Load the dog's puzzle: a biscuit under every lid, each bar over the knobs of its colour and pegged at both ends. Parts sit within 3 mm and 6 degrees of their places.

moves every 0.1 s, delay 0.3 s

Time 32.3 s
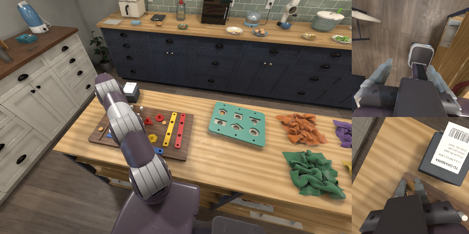C552 R401666419482591537590500543025e446583344 L397645190500600500520500598094e443537189 E422551

R558494492500514499500
R559497492500514499500
R559498492500513500500
R559498491499513500500
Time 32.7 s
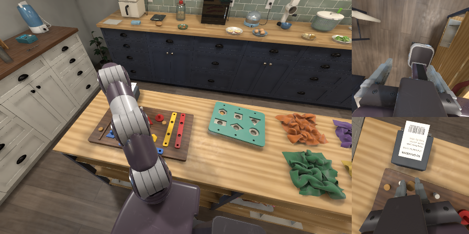C552 R424661417490591539597500525025e456570340 L397645191500600500520500598094e443537189 E422551

R559499491499514500500
R560499492500514499500
R559499492500514499500
R560499491500514499500
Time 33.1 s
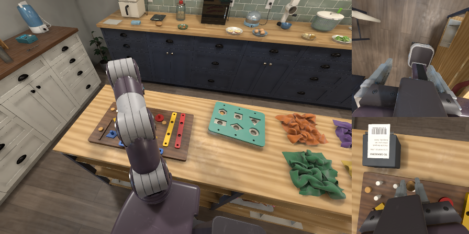C552 R447660414497591540600500507025e466564338 L397645191500600500520500598094e443537189 E422551

R560499491500514500500
R560499491500514500500
R559498492500514499500
R559499491500514499500e524496500 Le500501500
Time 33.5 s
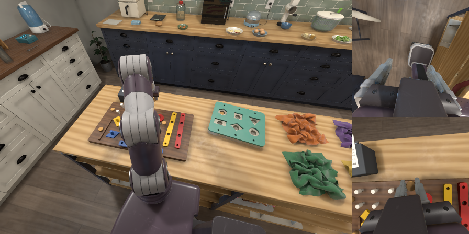C552 R471660411505591540599500487025e476561336 L397645191500600500520500598094e443537189 E422551

R558499491500514499500
R560499491500514499500
R559499491500514499500
R560499491500514500500
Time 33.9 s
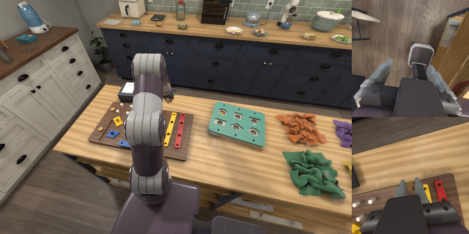C552 R495660408513591539595500468025e487560336 L397645191500600500520500598094e443537189 E422551

R559499491500514500500
R559499491500514499500
R559499491500514499500
R560498491500514499500
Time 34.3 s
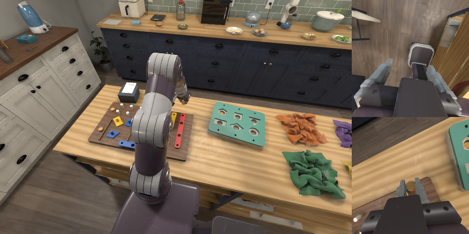C552 R519660405519592535587500451025e497561335 L397645190500600500520500598094e443537189 E422551

R559499491500514499500
R558499491500514499500
R558499491500514499500
R559499490500514499500
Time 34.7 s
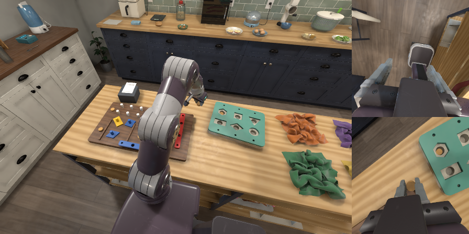C552 R543660401526592531576500435025e508564335 L397645190500600500520500598094e442537189 E422551

R559500490500514499500
R557503491501514499500
R558505491501514499500
R557508491500513499500
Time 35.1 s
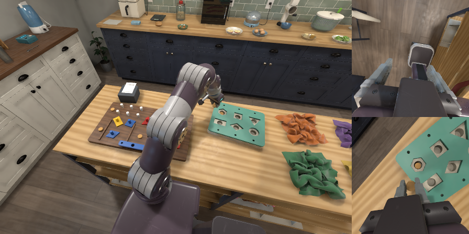C552 R567660398531592525562500422025e518571335 L397645190500600500520500598094e442537189 E422551

R554512490500513499500
R543518492500511499500
R532521494501508499500
R518519496
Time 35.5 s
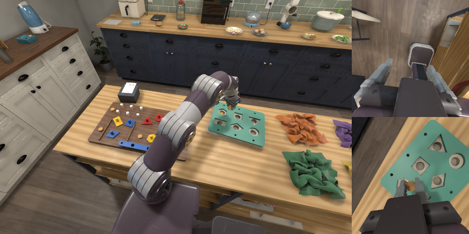C552 R590663395535592518546500411025e530585336 L396645190500600500520500598094e442537189 E422551

R508513498500502499500
R502506499500501499500
hold
R499500499
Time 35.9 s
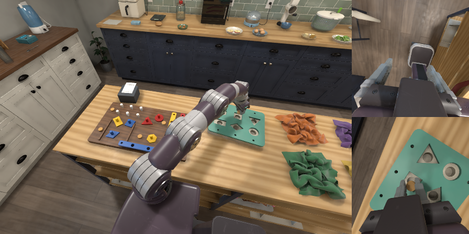C552 R602671393537592515537500407025e535598336 L396645190500600500520500598094e442537189 E422551

hold
hold
hold
R498498500
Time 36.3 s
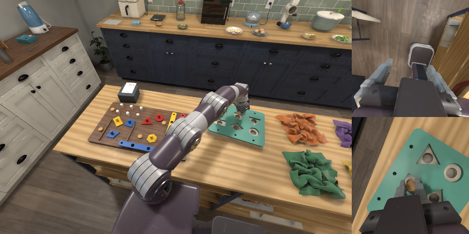C552 R602673393538591515537500407025e535599336 L396645190500600500520500598094e442537189 E422551

R497498500
hold
R498499499
hold
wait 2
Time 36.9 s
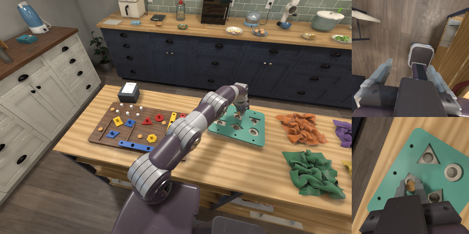C552 R602673393538591515537500407025e535598337 L396645190500600500520500598094e442537189 E422551

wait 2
R499501499
R499505499
R500509500
R500511500
R499509500
R499505499
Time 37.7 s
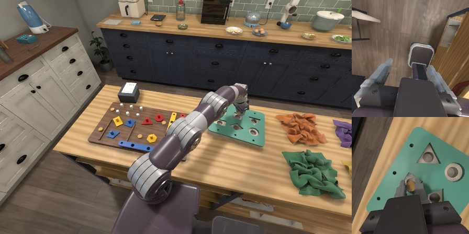C552 R602674393538591515537500407025e535600337 L396645190500600500520500598094e442537189 E422551

hold
hold
hold
R499499499500500500519
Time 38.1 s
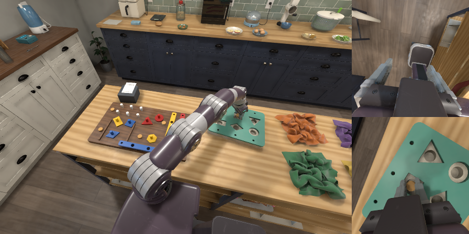C552 R602678393538591515537500407025e535602337 L396645190500600500520500598094e442537189 E422551

hold
hold
hold
hold
hold
